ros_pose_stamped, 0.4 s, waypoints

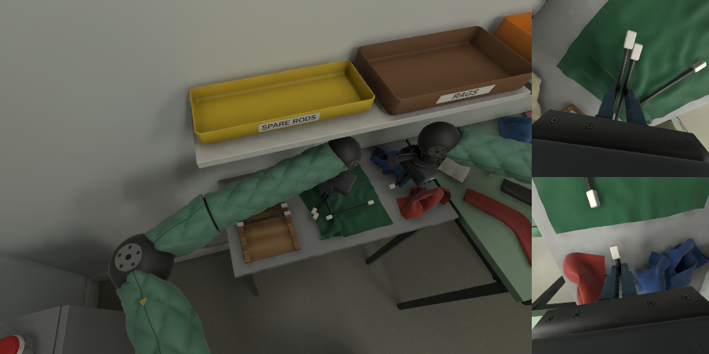R 725 -282 50, 0 0 -100, 99 13 0, 7. L 739 -35 51, 0 0 -100, -71 -70 0, 19. Base. Camera 417 211 748, 52 -9 -85, -21 -98 -3
right_pose: {position: {x: 0.7247, y: -0.2817, z: 0.0500}, orientation: {x: 0.659, y: 0.752, z: -0.001, w: 0.000}}
right_gripper: {position: 0.0065}
left_pose: {position: {x: 0.7387, y: -0.0349, z: 0.0512}, orientation: {x: -0.923, y: 0.385, z: -0.001, w: 0.002}}
left_gripper: {position: 0.0190}
base: {forward: 0.0000, left: 0.0000, turn_left: 0.000}

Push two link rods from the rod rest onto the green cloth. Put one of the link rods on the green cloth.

right_pose: {position: {x: 0.7247, y: -0.2816, z: 0.0500}, orientation: {x: 0.659, y: 0.752, z: -0.001, w: 0.001}}
right_gripper: {position: 0.0047}
left_pose: {position: {x: 0.7263, y: -0.0627, z: 0.0486}, orientation: {x: -0.860, y: 0.510, z: 0.000, w: 0.003}}
left_gripper: {position: 0.0165}
base: {forward: -0.0001, left: 0.0000, turn_left: 0.000}
